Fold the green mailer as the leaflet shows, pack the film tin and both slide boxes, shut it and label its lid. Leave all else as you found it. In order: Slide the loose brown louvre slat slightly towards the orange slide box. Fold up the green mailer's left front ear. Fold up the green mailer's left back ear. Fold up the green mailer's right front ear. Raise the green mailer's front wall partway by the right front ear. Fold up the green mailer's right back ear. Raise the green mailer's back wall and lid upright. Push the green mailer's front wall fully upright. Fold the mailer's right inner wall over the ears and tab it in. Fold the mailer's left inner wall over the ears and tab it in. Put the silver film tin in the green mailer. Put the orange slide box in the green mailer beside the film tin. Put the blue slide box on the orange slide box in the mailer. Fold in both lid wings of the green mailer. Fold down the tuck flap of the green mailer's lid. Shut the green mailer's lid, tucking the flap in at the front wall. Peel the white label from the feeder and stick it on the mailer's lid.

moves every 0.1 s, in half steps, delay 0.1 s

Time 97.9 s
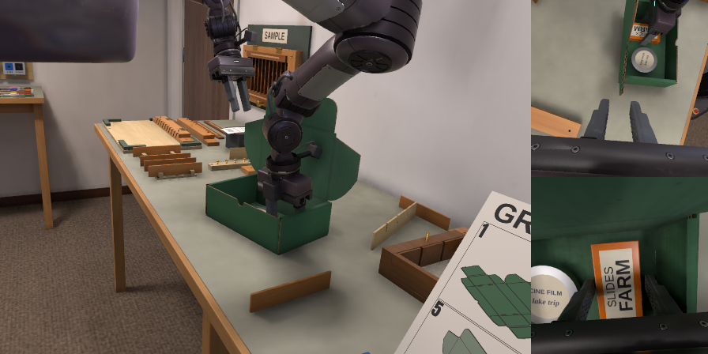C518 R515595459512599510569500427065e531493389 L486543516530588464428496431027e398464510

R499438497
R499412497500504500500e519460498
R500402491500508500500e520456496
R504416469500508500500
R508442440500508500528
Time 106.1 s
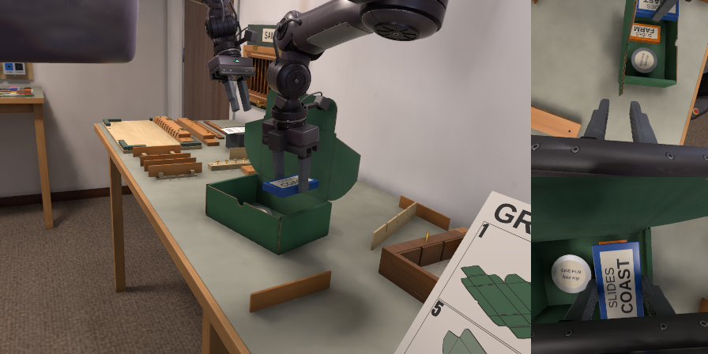C518 R516570457512599511569500427055e536483385 L486542516530588464428496431027e398464510

R494574508
R495570506
R499554502
R498538499
R499524497
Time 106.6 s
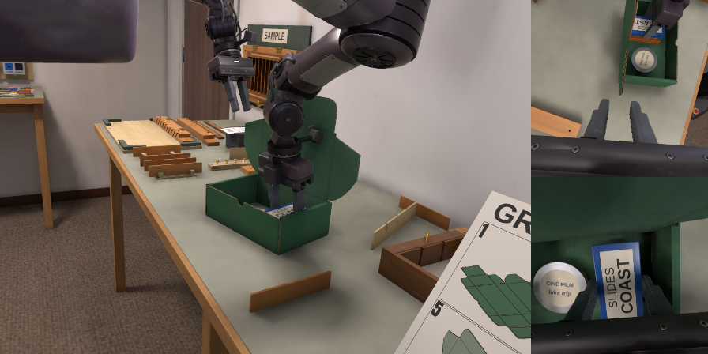C518 R515588460512599510569500427055e532491388 L486543516530588464428496431027e398464510

R499516497501500498510
hold
R499500497
hold
hold
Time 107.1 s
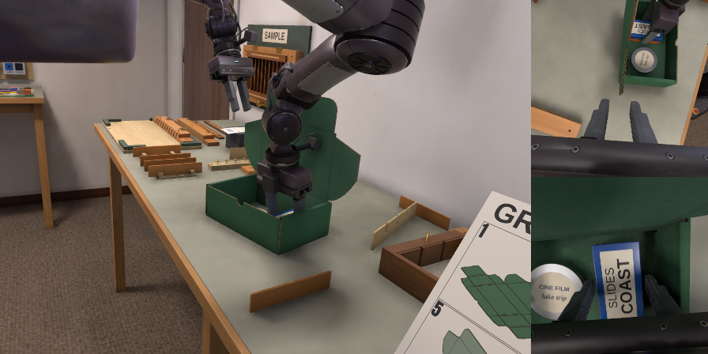C518 R514591460512599511569499427065e531493388 L486543516530588464428496431027e398464510

hold
R499468497e507482503
R501438498501496503500e516466499
R504412495503476504500
R508400488504452506500
R525402474506442507500
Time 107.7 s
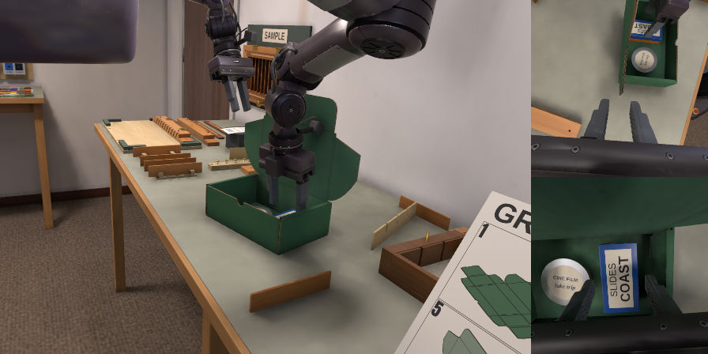C518 R515579460510599513574501433065e535487386 L486543517530588464428496431027e398464510

R546412460506442507461
R556416451505442509500
R560420449505442509500
R559422450506440507500e515446436
R554428455504440506500e508440455
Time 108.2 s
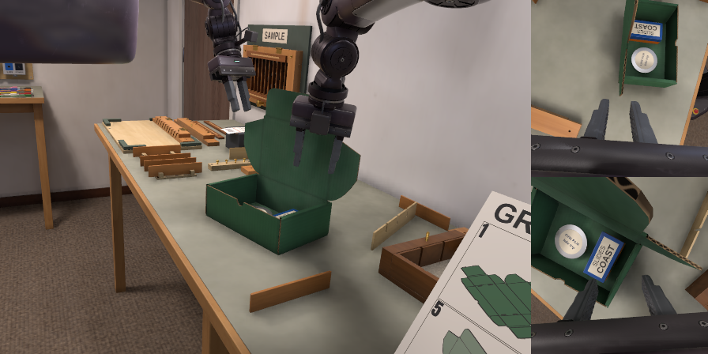C518 R527555450494598519598510481050e544473365 L486543516530588464428496431027e398464510

R548442474505442503500e502450481 Le510494498
R542460495507442499500
R541476517509442495500
R538486531510442494500
R536490537511440492500
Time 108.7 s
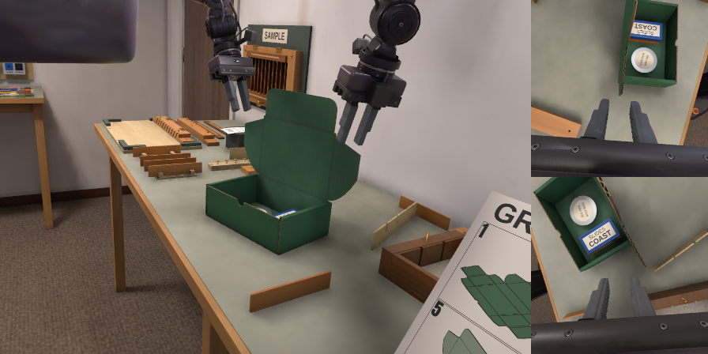C518 R540541445482597518592510537026e545462360 L486543516530588464428496431027e398463510

R530492534509444491500
R517494519505466494500
hold
hold
hold
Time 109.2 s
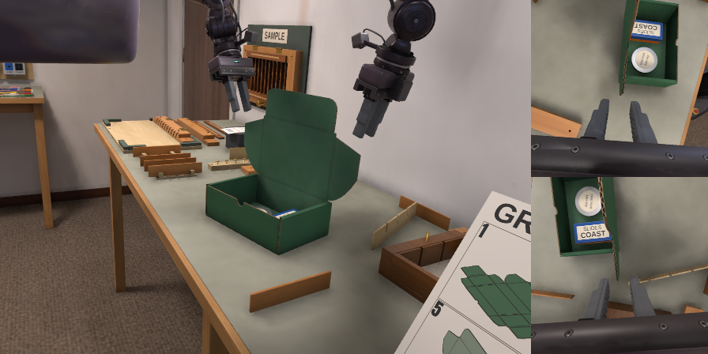C518 R547540453480597517573503569026e543459369 L486543516530588464428496431027e398463510

hold
hold
R497502501
hold
hold
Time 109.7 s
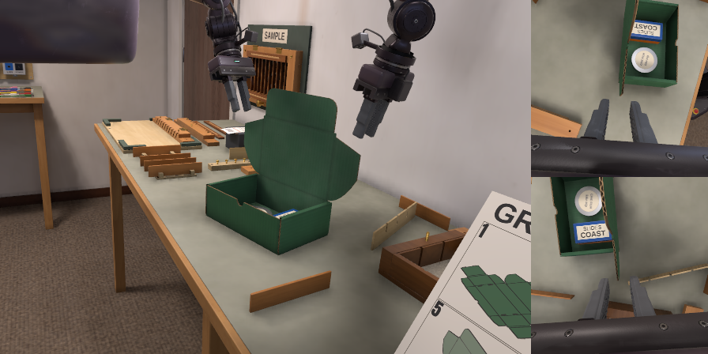C518 R547540453481597517573503568026e543459369 L486543516530588464428496431027e398463510

hold
R492522498 L507520486
R487546500499498502500 L515542474
R483558503 L519554469
R486554507e496518522 L519552474
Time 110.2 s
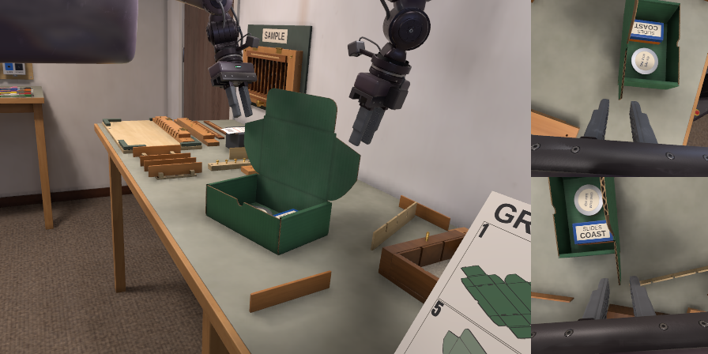C518 R545545453480597517572503569026e543462370 L488547514530588464428496431027e400466510

R491534505e496514518 L509532482
R496508500e496508509 L499508493
Re500502509 L496496498501500498500
hold
R499500497
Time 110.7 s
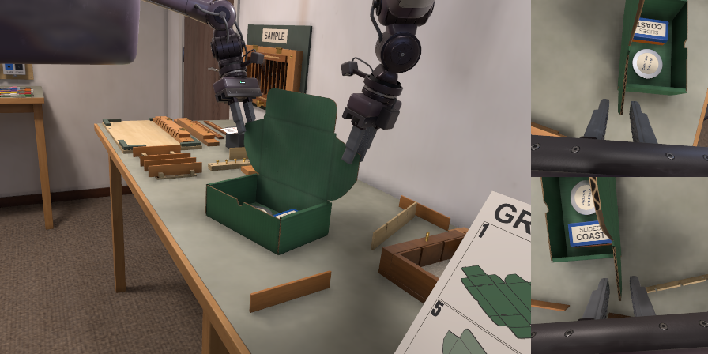C518 R544553454480596516572504569026e543465372 L491554510530588464428497431027e402469509

hold
hold
L499498497
L499498497
hold
hold
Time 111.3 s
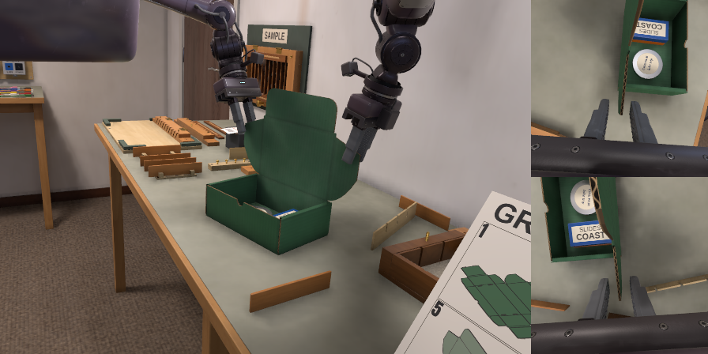C518 R544553454480596517572503569026e543465372 L491554510530588464428497431027e402469509

hold
R499498497500502500474 L499498497500500500473
R497498496 L497498496500498500500
R495500496500504500500 L495498496500496500500
R495500496500508500500 L495498496500492500500
R494498495500516500500 L494498493500484500500
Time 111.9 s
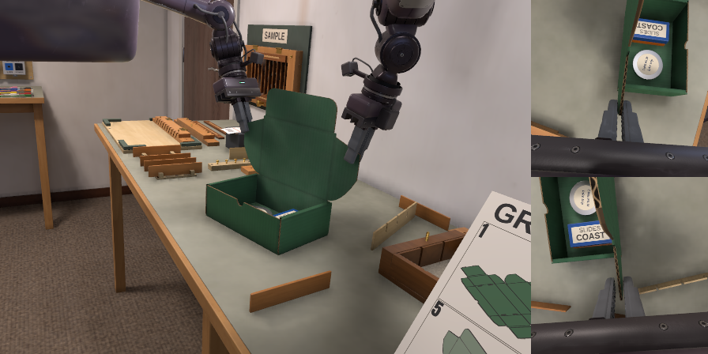C518 R544553454480597517574504567004e543465371 L490554510531588465429497430003e401469509

R488496492501526498500 L490498489502476501500
R482498487501538498500 L484498482503462499500
R477498487502548496500 L482500476504450497500
R473498487504556497500 L482500472504444497500
R470498488504560497500 L484500468504442497500
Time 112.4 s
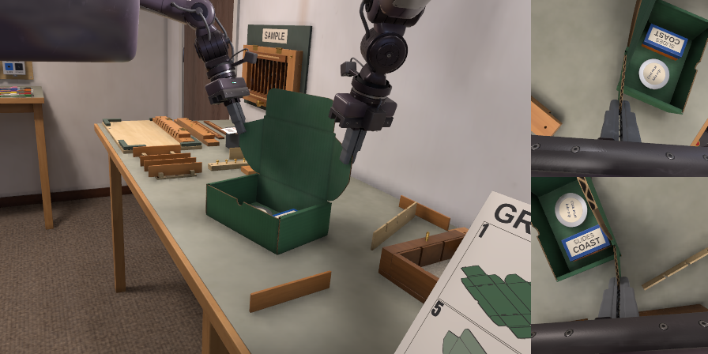C518 R540553451489597523592501539002e544467364 L488554506542588479457499410002e388472510

R471500491504560495500e501510485 L489502466504440495500
R470502493506560496500e501508489 L492504465505440494500
R469502494509558495500e500508500 L494504466504442491500
R469502496509558495500 L497504465504442491500e509516500
R470502499510560498500 L498506466502442490500e529514500
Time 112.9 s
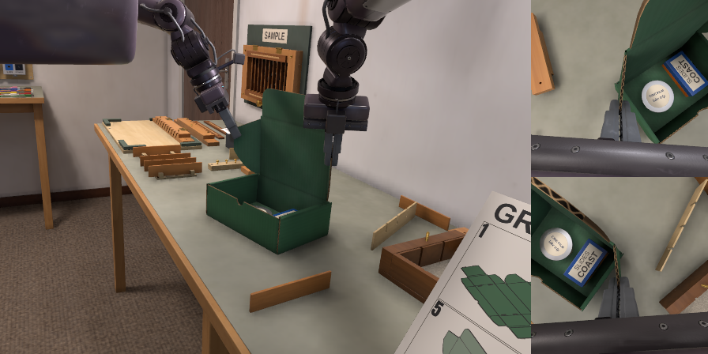C518 R532554449509595530598496483002e544470358 L485555497551585510513504401002e378478508

R471504502510560498500 L502508468502444490500e545522499
R471508504512556497500 L504510469503446488500
R471508504515552496500 L506510469505448485500
R471508500519544493500 L502512472507456481500
R474510494520534490500 L499514475509468480500e529532489
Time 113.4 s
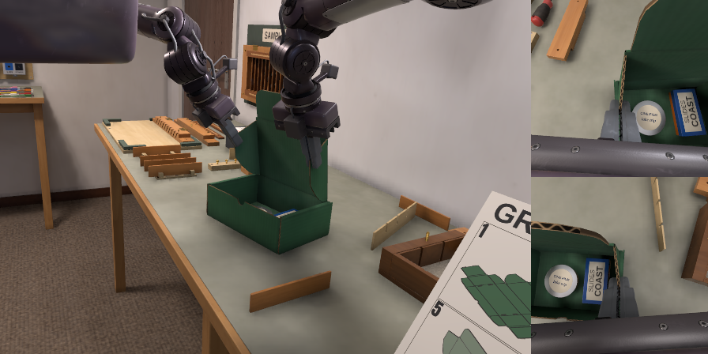C518 R524555450530590531576498435002e543474367 L486557489548578539561502421002e389485507

R477514492519520487500 L495516478514482480500e522496501
R483516490518508484500 L494518480516492481500e532462513
R483516490518502484500e495534487 L491518482515498483500e556434513
R484516488517500484500e495536478 L489520486517502484500e593422504
R485516489517498484500e497520479 L490520489518502484500e617428487
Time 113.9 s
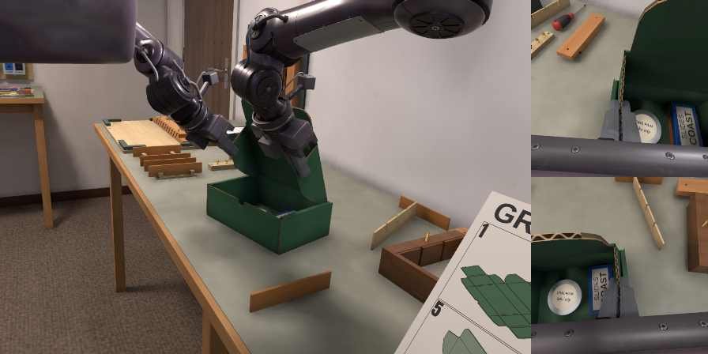C518 R520560448546578542566501425002e541482369 L484562484556562555572498430002e399481508

R487516490514498484500e502498490 L490520493517502488500e617452473
R489512490510498487500e506482507 L493516497514502489500e591476467
R494508495508500493500e505478513 L496510498510502494500e553494476
R495502497504500497500
L499500502
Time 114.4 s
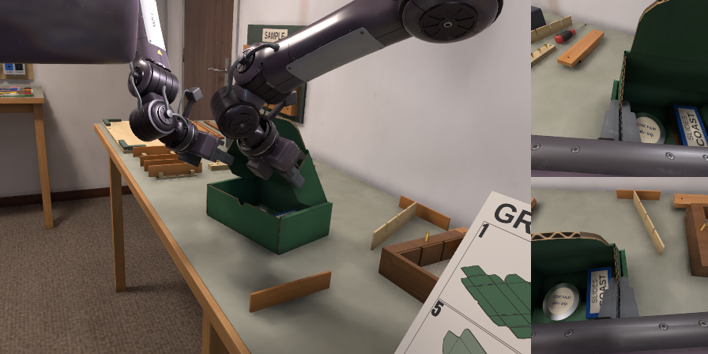C518 R518563446555566550566502425002e541482368 L482565483562549561571498430002e425469502

hold
hold
hold
R499498497498496499513
R500498496496492498500e502480501
R497498496496494500500
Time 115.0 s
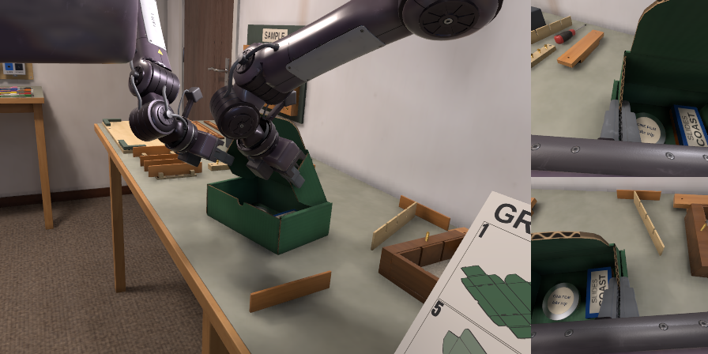C518 R518563446555567551567501426002e542481368 L482565483562549561571498429002e425469501

R494496495494496504500e497522470
R486486487488492506500e495536455
R483476479482486500500e495540460
R484472477474472494500e495524473
R491472478466460493500
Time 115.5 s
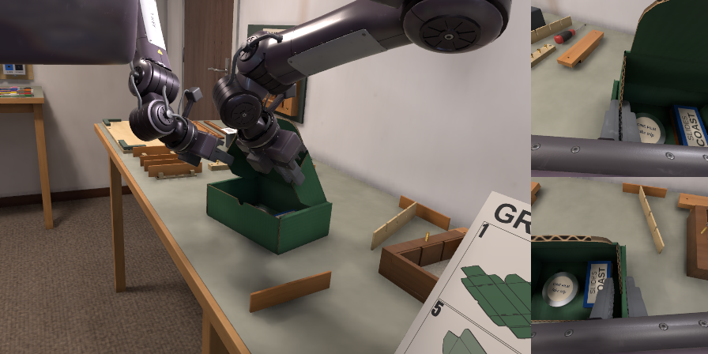C518 R516560443550572549573495432015e541486361 L482565483562549561571498429002e425469502

R505468476465452495500
R517462473469446496538
R523458480472444498500
R522460491471444500500
R523460508471444500500
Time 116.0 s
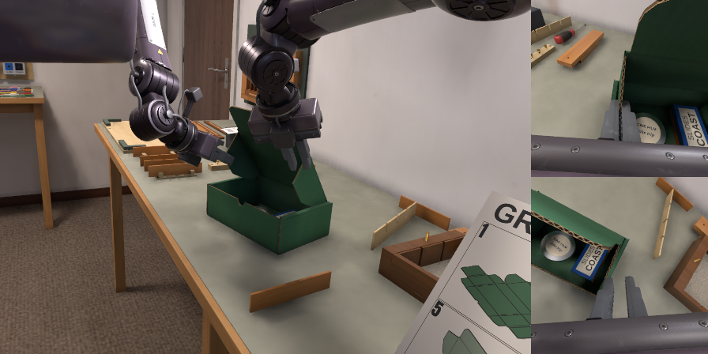C518 R518551437532583545594476476019e543476349 L482565483562549561571498429002e425469501

R523460526471444500500
R522458542470444497500e508462553 L497500501501500498500
R520456551472446498500e505458573
R508460557474450499500e499448590 L499500502
R489464561476454500500e491436600
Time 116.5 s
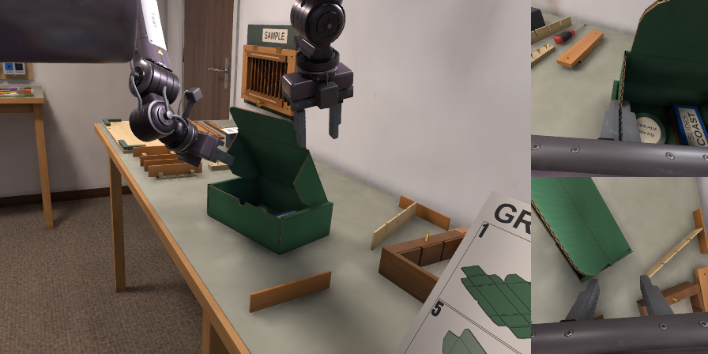C518 R525540445512594532591477534053e545466355 L482565483563549561571498429002e426469501

R458472566483464499500e477430609
R428478577489474499500e465434616
R412486584493480501500e453448619
R413494587495484502500e445464611
R444504553497492501500e460484570
